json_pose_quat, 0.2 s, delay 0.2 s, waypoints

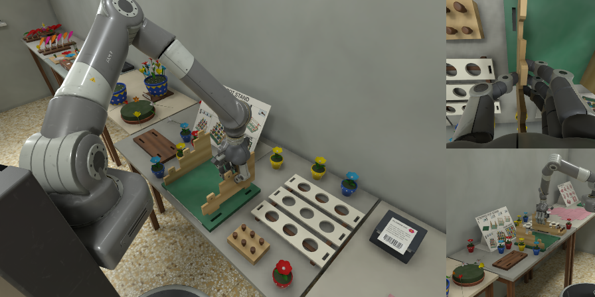R 472 -198 146, 2 5 -100, 52 85 5, 4, tips 0 -15 175, 30 12 177, 0 12 177, -30 12 177. Base. Camera -200 -419 856, 72 28 -63, 31 -95 -6
{"arm": {"position": [0.472, -0.198, 0.146], "rotation": [0.005, 0.272, 0.962, 0.026], "gripper": 0.004, "thumb": [0.000, -0.015, 0.175], "index": [0.030, 0.012, 0.177], "middle": [0.000, 0.012, 0.177], "ring": [-0.030, 0.012, 0.177]}, "base": [0.000, 0.000, 0.000]}

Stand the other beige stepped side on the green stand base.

{"arm": {"position": [0.465, -0.209, 0.137], "rotation": [0.008, 0.254, 0.967, 0.026], "gripper": 0.000, "thumb": [0.000, 0.001, 0.167], "index": [0.030, 0.004, 0.174], "middle": [0.000, 0.004, 0.174], "ring": [-0.030, 0.004, 0.174]}}
